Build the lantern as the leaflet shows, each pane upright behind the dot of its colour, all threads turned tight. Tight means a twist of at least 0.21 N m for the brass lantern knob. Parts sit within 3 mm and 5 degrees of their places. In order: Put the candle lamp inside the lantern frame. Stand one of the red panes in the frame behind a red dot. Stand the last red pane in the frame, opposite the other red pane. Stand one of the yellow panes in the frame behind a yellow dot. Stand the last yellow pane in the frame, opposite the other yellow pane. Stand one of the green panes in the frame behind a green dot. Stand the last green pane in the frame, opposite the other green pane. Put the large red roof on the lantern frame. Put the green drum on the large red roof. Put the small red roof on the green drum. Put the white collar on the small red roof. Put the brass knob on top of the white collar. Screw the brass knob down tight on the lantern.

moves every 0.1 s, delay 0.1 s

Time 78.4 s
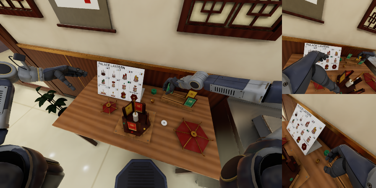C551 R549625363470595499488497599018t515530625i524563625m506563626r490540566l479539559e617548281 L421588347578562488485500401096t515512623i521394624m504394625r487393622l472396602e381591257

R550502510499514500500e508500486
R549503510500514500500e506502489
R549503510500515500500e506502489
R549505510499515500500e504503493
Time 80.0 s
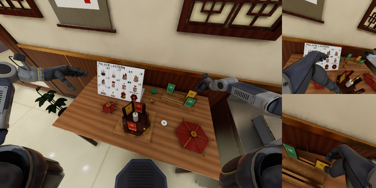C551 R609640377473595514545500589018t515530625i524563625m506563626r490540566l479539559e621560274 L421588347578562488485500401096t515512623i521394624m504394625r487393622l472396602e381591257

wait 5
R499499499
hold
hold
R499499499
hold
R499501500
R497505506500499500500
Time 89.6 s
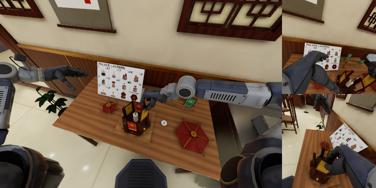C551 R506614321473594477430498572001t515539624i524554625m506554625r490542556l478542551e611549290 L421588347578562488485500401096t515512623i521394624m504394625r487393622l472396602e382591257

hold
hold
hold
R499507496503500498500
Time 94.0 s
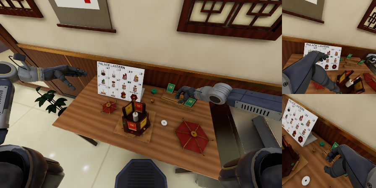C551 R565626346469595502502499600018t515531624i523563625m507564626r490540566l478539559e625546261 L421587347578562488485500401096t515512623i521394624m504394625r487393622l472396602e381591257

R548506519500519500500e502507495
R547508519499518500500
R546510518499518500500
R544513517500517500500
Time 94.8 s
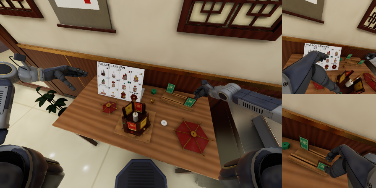C551 R599638360471595513544501590018t515531624i523563625m507564626r490540566l478539559e626557261 L421588347578562488485500401096t515512623i521394624m504394625r487393622l472396602e381591257

R503507500
hold
R500500499
hold
hold
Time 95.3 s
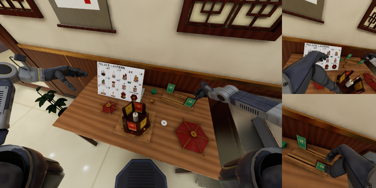C551 R600640360472595513545501589018t515531624i523563625m507564626r490540566l478539559e626559262 L421588347578562488485500401096t515512623i521394624m504394625r487393622l472396602e381591257

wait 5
R499499499
hold
hold
hold
R498505503501499500500
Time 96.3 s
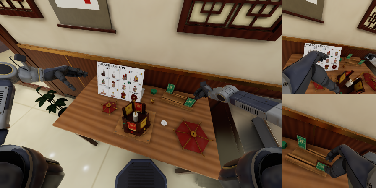C551 R599640360472595513545501589018t515531624i523563625m507564626r490540566l478539559e626559262 L421588347578562488485500401096t515512623i521394624m504394625r487393622l472396602e381591257

R496512507501498500500
R497515506
R498515503500499500500
R499515500
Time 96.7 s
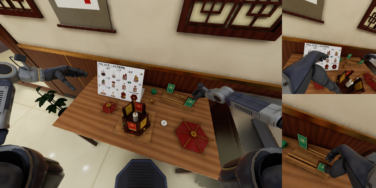C551 R598646363472595513543500590018t515531624i523563625m507564626r490540566l478539559e625564265 L421588347578562488485500401096t515512623i521394624m504394625r487393622l472396602e381591257

R500512499e499507502
R500507498e499503503
hold
hold
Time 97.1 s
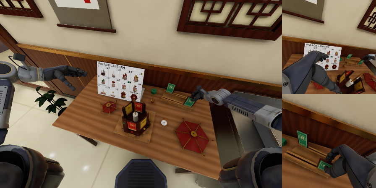C551 R598649363472595513543500590018t515531624i523563625m507564626r490540566l478539559e625565265 L421587347578562488485500401096t515512623i521394624m504394625r487393622l472396602e381591257

hold
Rt500504500i500496500m500494500
hold
Rt500504500i500495500m500494499
Rt500503500i500495500m500494499
Rt500503500i500495500m500495500
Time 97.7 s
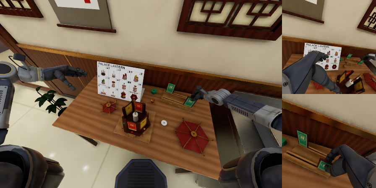C551 R598649363472595513543500590008t515535624i523558625m507557625r490540566l478539559e625565265 L421587347578562488485500401096t515512623i521394624m504394625r487393622l472396602e381591257

Rt500503500i500495500m500495500
Rt500499500i500495500m499500500
Rt500503499i500499499m499498499
Rt501508497i499498498m499496498r500500498l501500499
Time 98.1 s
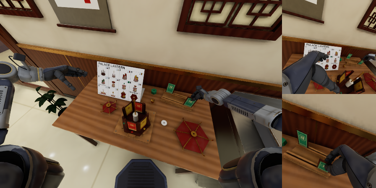C551 R598649363472595513543500590003t515535624i524553626m506554625r490540566l478539559e625565265 L421587347578562488485500401096t515512623i521394624m504394625r487393622l472396602e381591257

Rt502513496i499497498m500494497r500500497l501500497
R500494499i499496498r500500497
R500485499r500500497l501500497
R500477499m499494497r500500497
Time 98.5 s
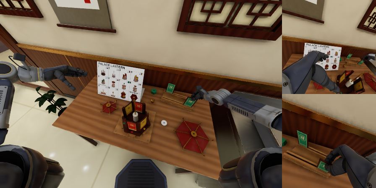C551 R598647363472595513543500590001t515537624i523553625m507553625r490540563l479540557e625563265 L421587347578562488485500401096t515512623i521394624m504394625r487393622l472396602e381591257

R498475500t501511496r500500497l500500498
R492474503500497501500r500500497l500500498e498479505 Le500499501
R482473509500493501500e496478511
R472475514499489501500i499495498r500501497l500501498
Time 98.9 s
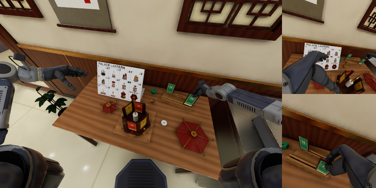C551 R596637364471595512540500592001t515538623i523554625m506553625r490540559l479540554e624555267 L421588347578562488485500401096t515512623i521394624m504394625r487393622l472396602e381591257

R466478517499485501500
R464480518499483501500
R465482516499482501500t500510497r500501499l500501499
R465485514499482501500
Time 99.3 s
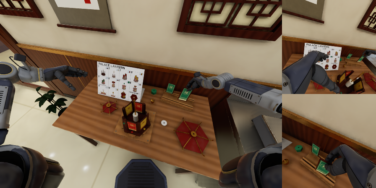C551 R581628372468595504518502598001t515538623i523554625m506553625r490541557l479541552e621556275 L421588347578562488485500401096t515512623i521394624m504394625r487393622l472396602e381591257

R465486513499482501500e489512522
R465486512499482502500r499501499e486510525
R464487512499482502500
R464487510499482501500
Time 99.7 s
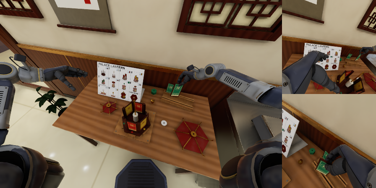C551 R566622377466594493491504599001t515538624i523554625m506553625r490542556l478541551e615560285 L421588347578562488485500401096t515512623i521394624m504394625r487393622l472396602e381591257

R463487508499482501500
R463487506499482501500e477505527
R463487505499482501500e475500527
R462488502499482501500
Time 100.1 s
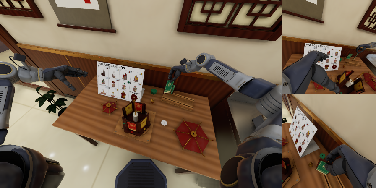C551 R549616381469593482464506593001t515538624i523554625m506553625r490542556l478541551e606562296 L421588347578562488485500401096t515512623i521394624m504394625r487393622l472396602e381591257

R461488500499482501500
R462488498499482501500
R463489495499483501500e470499522
R463489491499483502500e472498518
